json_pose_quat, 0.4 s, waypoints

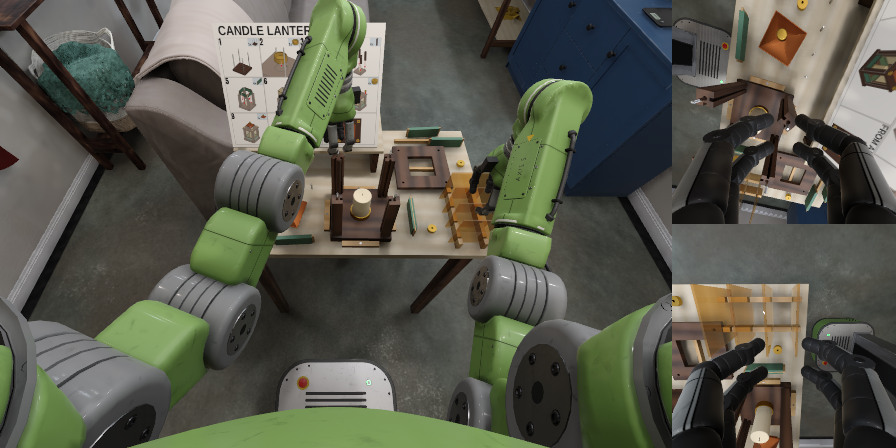R 496 -348 984, 0 0 -100, -100 -1 0, 40, tips 19 -28 147, 18 28 147, -18 28 147, -18 -28 147. L 623 -4 1038, -1 1 -100, 97 25 -1, 22, tips 18 19 146, 18 -19 147, -18 -19 147, -18 19 146. Base. Camera 102 -3 1552, 50 0 -87, 0 -100 0
{"right": {"position": [0.496, -0.348, 0.984], "rotation": [0.001, 0.711, -0.703, 0.000], "gripper": 0.040, "thumb": [0.019, -0.028, 0.147], "index": [0.018, 0.028, 0.147], "middle": [-0.018, 0.028, 0.147], "ring": [-0.018, -0.028, 0.147]}, "left": {"position": [0.623, -0.004, 1.038], "rotation": [0.008, -0.612, -0.791, 0.000], "gripper": 0.022, "thumb": [0.018, 0.019, 0.146], "index": [0.018, -0.019, 0.147], "middle": [-0.018, -0.019, 0.147], "ring": [-0.018, 0.019, 0.146]}, "base": [0.000, 0.000, 0.000]}

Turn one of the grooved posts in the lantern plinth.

{"right": {"position": [0.495, -0.347, 0.985], "rotation": [0.001, 0.711, -0.703, -0.001]}, "left": {"position": [0.631, -0.010, 0.936], "rotation": [-0.002, -0.613, -0.790, 0.000], "thumb": [0.018, 0.019, 0.147], "index": [0.018, -0.019, 0.146], "middle": [-0.018, -0.019, 0.146]}}
